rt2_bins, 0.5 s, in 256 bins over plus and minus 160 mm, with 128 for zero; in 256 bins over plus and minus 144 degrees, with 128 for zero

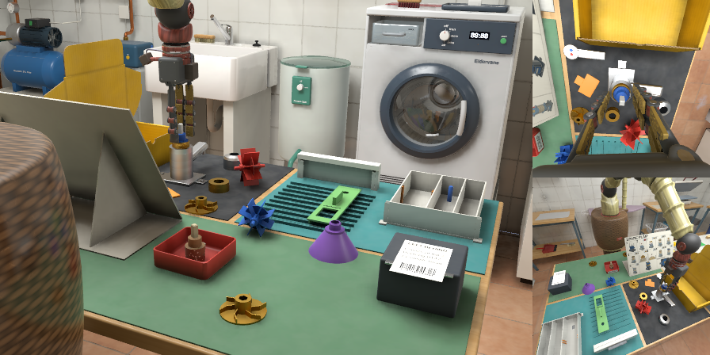R 811 -33 124, 2 0 -100, 99 -10 2, 48. Base. Camera -450 -507 491, 92 19 -34, 21 -98 2

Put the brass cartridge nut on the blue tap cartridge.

0 128 128 151 128 128 130 163 128 128 128
